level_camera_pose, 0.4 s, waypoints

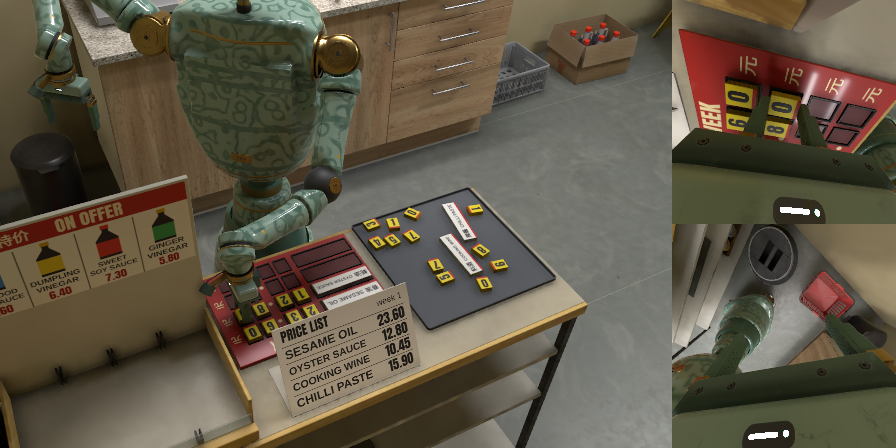R -627 1040 1479, 0 100 0, -97 0 22, 110. L -186 1301 1096, 0 100 0, -45 0 89, 39. Base. Camera 2140, 2 68 73, 100 -3 0
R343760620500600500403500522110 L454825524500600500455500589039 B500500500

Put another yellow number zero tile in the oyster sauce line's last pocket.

L453827524500600500455500589054
